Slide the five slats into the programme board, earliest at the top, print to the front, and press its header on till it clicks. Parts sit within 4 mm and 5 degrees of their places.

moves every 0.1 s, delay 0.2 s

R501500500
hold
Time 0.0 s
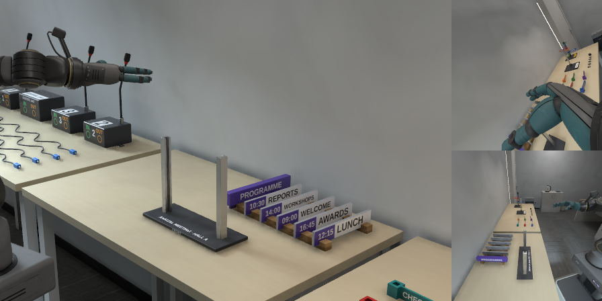C517 R451567593542516589590508456080t513490603i520589604m505590605e332577571

Ri501500500
Rm501500500
Ri502500500m502500500
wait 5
R501498501
R501491501e500491500
R502482500e500482500
R502474500e501476500
R501473500e501476501
R501473501e501476501
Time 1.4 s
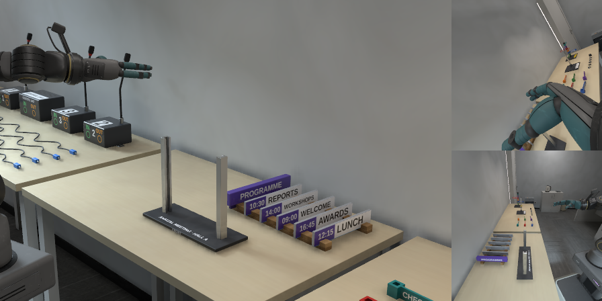C517 R451563593542516589590508456080t513490603i520589604m505590605e332574571

R501475501e500476500
R502477500e500476499
R501478500e500477499
R501482500e499478499
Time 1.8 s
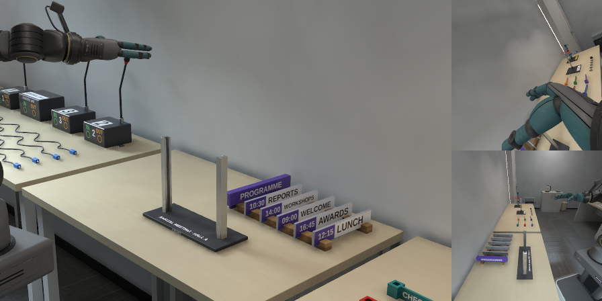C517 R451553593542516589590508456080t513490603i520589604m505590605e332565572

R501489501e498484499
hold
hold
hold
